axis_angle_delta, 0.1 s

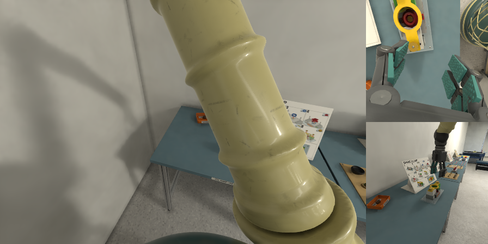R 477 -497 228, 0 0 -100, -40 92 0, 70. Base. Camera 129 -34 697, 72 -30 -63, -39 -92 0

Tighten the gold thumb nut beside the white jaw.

done
